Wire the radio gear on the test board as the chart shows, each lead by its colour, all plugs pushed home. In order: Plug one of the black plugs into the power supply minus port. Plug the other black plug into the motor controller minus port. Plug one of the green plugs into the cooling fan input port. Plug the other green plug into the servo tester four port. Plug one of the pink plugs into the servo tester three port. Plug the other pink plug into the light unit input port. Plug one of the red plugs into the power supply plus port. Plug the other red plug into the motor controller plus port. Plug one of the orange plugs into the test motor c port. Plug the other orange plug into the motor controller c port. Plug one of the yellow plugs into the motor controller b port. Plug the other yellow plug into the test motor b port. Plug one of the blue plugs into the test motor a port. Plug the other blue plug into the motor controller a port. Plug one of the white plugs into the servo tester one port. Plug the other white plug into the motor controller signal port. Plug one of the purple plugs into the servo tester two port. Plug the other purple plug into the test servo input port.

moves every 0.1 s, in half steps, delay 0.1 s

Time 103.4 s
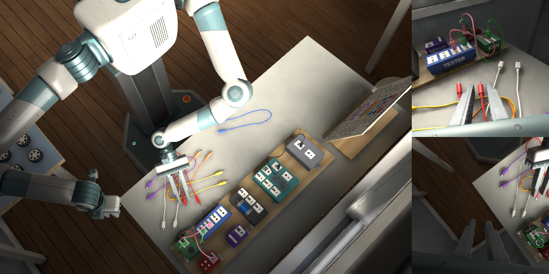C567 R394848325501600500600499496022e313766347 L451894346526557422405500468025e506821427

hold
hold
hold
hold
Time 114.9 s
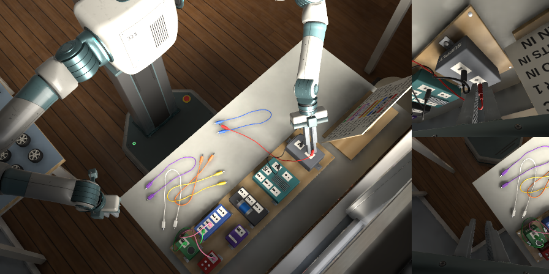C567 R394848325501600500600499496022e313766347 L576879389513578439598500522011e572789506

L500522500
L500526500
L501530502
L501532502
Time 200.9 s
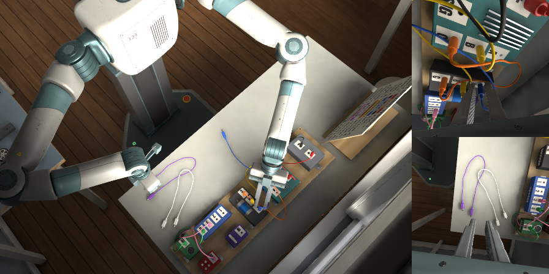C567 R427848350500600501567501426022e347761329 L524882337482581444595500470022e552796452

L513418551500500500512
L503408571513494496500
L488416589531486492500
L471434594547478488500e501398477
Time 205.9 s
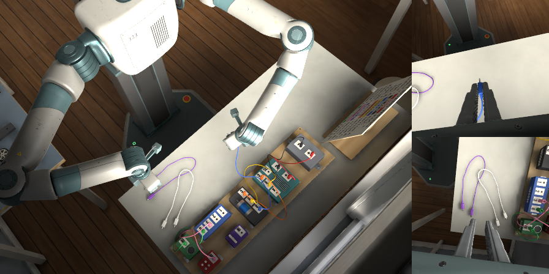C567 R427848350500600501567501426022e347762329 L499874405475592531576499565011e554776451

L559470417463450458500
L560472416466450455500e482434477
L560474416471450453500e463442453
L560474416475450451500e450448441
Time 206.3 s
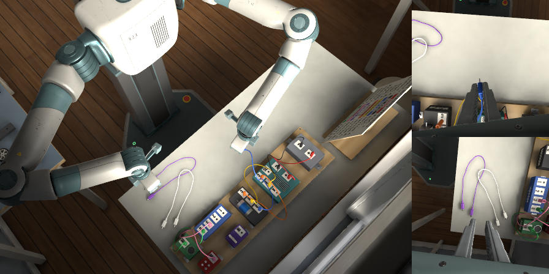C567 R427848350500600501567501426022e347762329 L509869390494600505554500584011e555765452

L562474416478450448500
L567476416480450446500
L567478416485450444500
L569480416490450444500
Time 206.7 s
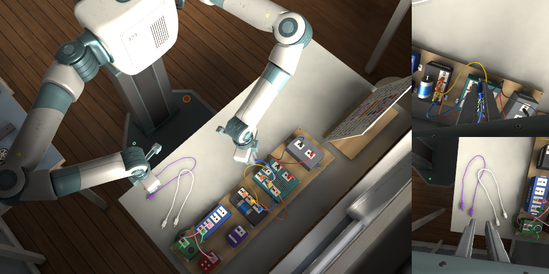C567 R427848350500600501567501426022e347761329 L520865375523597494527499596011e546757441

L567488416494452445500
L564500421497456446500e392582412
L557514430500460449500e392622423
L547536444501466460500e397642440
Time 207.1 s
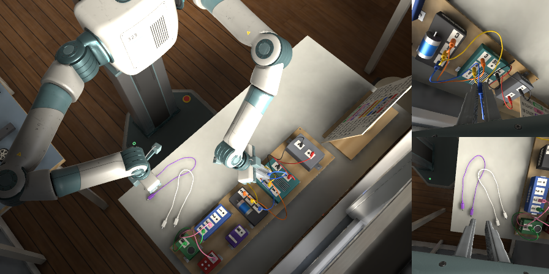C567 R427848350500600501567501426022e347761329 L531863360553585501498499600011e529762425

L537554460504472467500e394650455
L525558479503482478500e413628472
L513554494502490487500e434596484
L505536503
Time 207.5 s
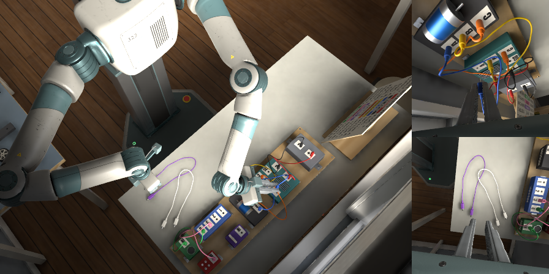C567 R427848349500600501567501426022e347761329 L539871351567572514480500598011e512785417

hold
hold
hold
hold
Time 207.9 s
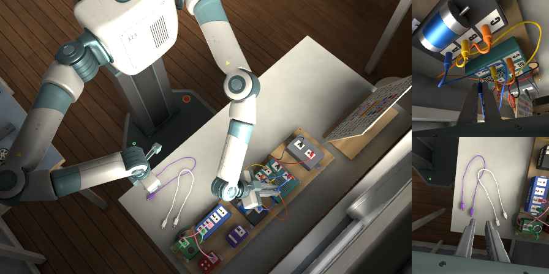C567 R427848350500600501567501426022e347761329 L539875351569570515478500598011e509791416

hold
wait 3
L500498506
hold
hold
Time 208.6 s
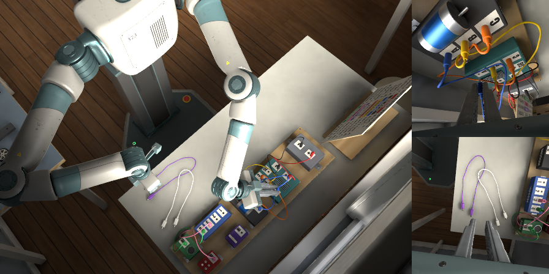C567 R427848350500600501567501426022e347761329 L539876351569571515478500598011e509791416

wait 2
L503502501
L506506500
L510508499
L515506499
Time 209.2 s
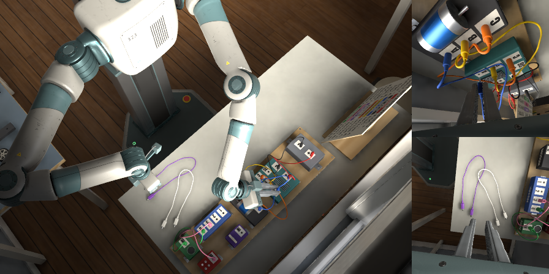C567 R427848350500600501567501426022e347761329 L540876351569571515478500598011e508792416

L517502501
L520500502
L520500502
L517500501
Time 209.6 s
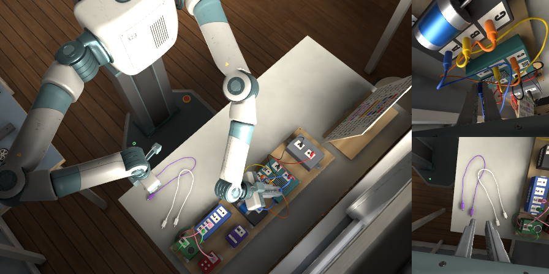C567 R427848350500600501567501426022e347761329 L542877350569571515478500598011e508793416

hold
hold
L493496504
L483494506
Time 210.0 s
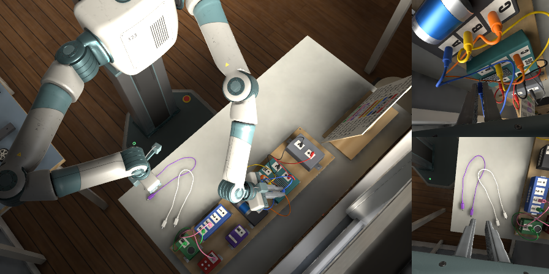C567 R427848350500600501567501426022e347761329 L544878350569571515478500598011e508794417

L477490506
L475490506
L479492507
L484494510
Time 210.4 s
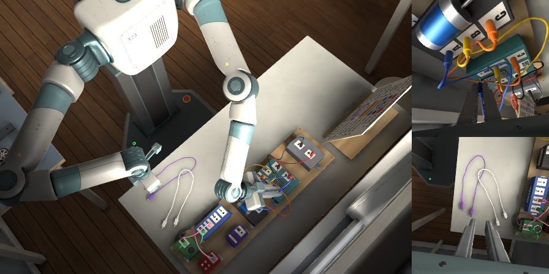C567 R427848350500600501567501426022e347761329 L541877350569571515478500598011e508793416

hold
hold
hold
hold
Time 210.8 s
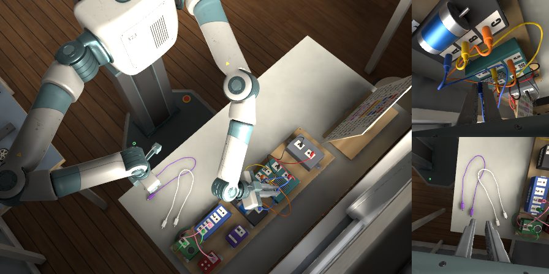C567 R427848350500600501567501426022e347761329 L539877351569571515478500598011e508792416

L499498504
L497502505
L497506505
L499508504
L501510502
L501512502
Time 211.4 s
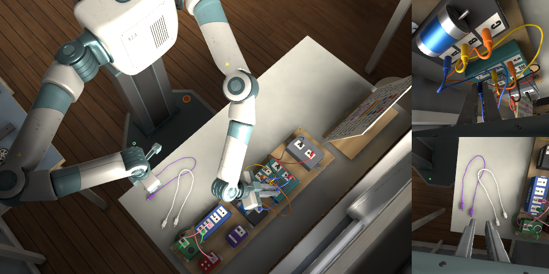C567 R427848350500600501567501426022e347761329 L539878351569571515478500598011e508793416

L499512504
L497512505e488526502
L499512504
L499516504
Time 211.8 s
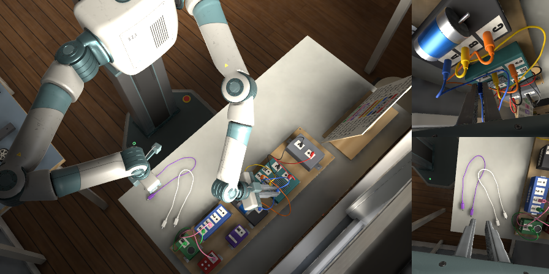C567 R427848350500600501567501426022e347761329 L539880351570570515478500598011e507795417

L499518504
L499518504
L499520504
L499522504
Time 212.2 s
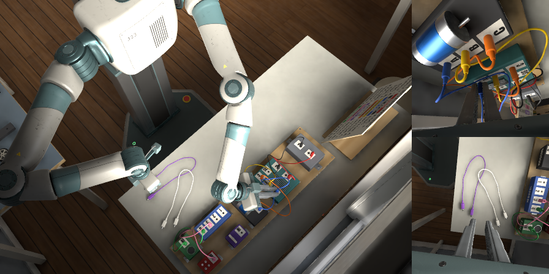C567 R427848350500600501567500426022e347761329 L539881351570569515478500598011e505798417

L499526504
L499524503
L499528504
L501498502500500500500
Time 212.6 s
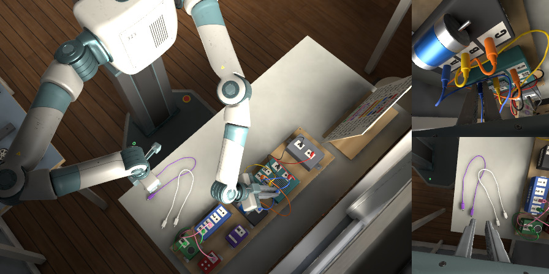C567 R427847350500600500567500426022e348761329 L539882351571569516478501598011e503800416

hold
hold
hold
hold
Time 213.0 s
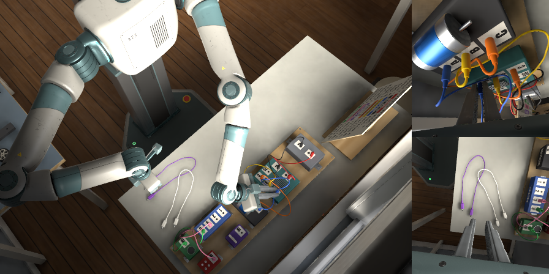C567 R428848349500600501567501426022e348761329 L539882351571569517477500597011e503800416

hold
L501498502498502501510
hold
L501498504
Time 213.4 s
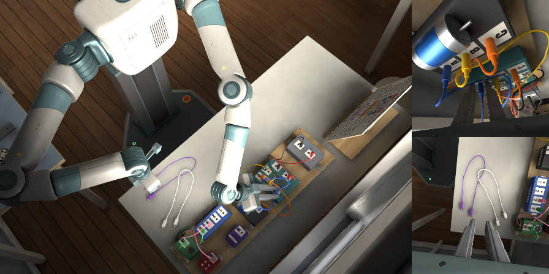C567 R427848350500600501567501426022e347761329 L539882350571569516478500598021e503799416

hold
hold
hold
R503502501501510497512 L488486502
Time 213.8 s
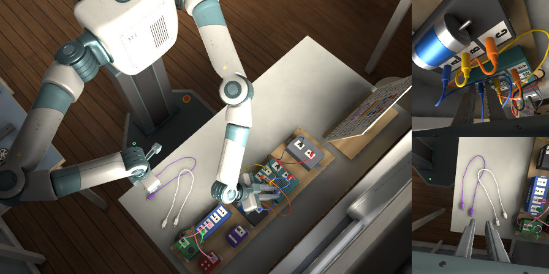C567 R427848350500600501567501426022e347761329 L539882350571569515478501598021e504799417

R506506500504522494500 L475468500
R513512500507542489500 L452442495
R515514499508554487500 L442422498501500502500
R516514499508556485500 L455424522500500506500e539440504
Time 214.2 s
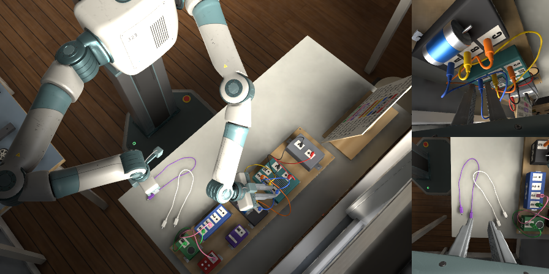C567 R429849349504600503555500416034e346763329 L534877349571569515479501598021e505796416

R515514499506552485500 L480438553499502509500e582438525
R515512499504548486500 L501450578498502513500e606440540
R517514501503550484500 L517458600497504516500
R516516499502558482500 L528460619496504520500
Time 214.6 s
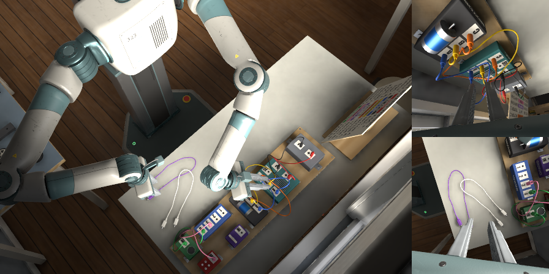C567 R431852348513599504526500404034e341765331 L530866357567573513481501598021e517786419

R516518499502566480500 L535462634497506522500
R518518498499570479500e482518508 L540464645498506524500e639456618
R520520497497572478500e491520503 L544468648498506524500e631458633
R520520497495572479500e504520499 L547472651498504526500e620466643
